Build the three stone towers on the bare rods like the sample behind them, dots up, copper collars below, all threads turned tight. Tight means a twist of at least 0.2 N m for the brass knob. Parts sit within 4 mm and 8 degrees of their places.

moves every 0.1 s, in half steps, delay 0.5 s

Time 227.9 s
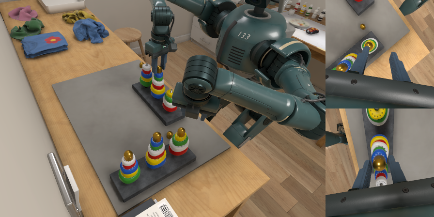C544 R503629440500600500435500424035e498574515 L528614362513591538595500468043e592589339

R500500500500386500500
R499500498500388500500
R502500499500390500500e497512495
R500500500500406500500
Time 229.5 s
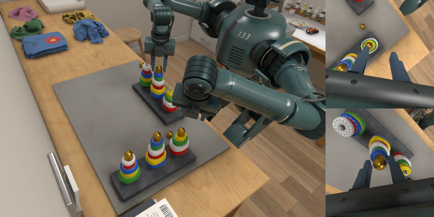C544 R503629440500600500599500487030e495584514 L528614362513591538595500468043e592589339

R500500500502614499500
R500500500502614499500
R500500500500612500500
R500500500501612502500e509476500
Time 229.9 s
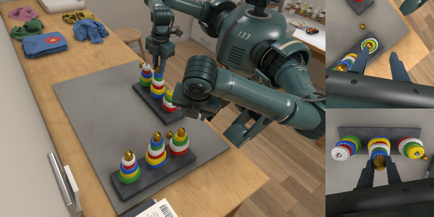C544 R503629440500600500567500425024e496581514 L528614362513591538595500468043e592589339

R499500498502614499500
R499500498500614500500
R499500498500612500500e512472498
R499500498500612500500
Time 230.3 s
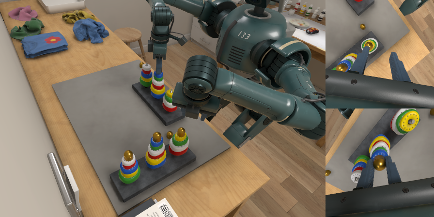C544 R503629440500600500488500401024e497577515 L528614362513591538595500468043e592589339

R499500498500614500500
R499500498500614500500
R499500498501614502500
R499500498501612502500e517470493
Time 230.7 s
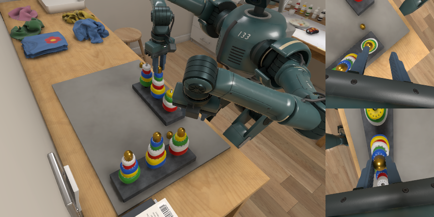C544 R503629440500600500418500443024e499573515 L528614362513591538595500468043e592589339

R497500499500614500500
R497500499500614500500
R497500499503614501500e522466490
R497500499503614501500
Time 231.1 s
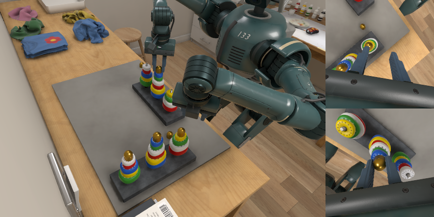C544 R503629440500600500403500522024e502567515 L528614362513591538595500468043e592589339

R497500499501612502500
R497500499501614502500
R498500501501614502500e529466487
R498502501501614502500
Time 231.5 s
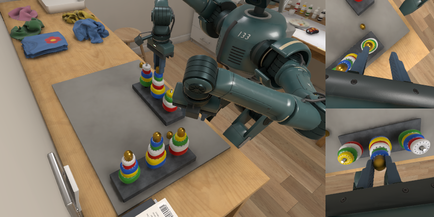C544 R503629440500600500451500587024e505562514 L528614362513591538595500468043e592589339

R496502502503610501500
R496502502502594499500
R496502502500568500511
R496502502500514500500
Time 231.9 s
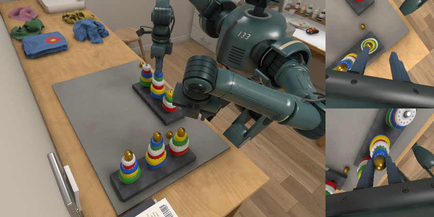C544 R503629440500600500532500595024e510555512 L528614362513591538595500468043e592589339

R498500501500458500500
R502500499500418500500
R502500499500396500500
R500500500500388500500e474528511
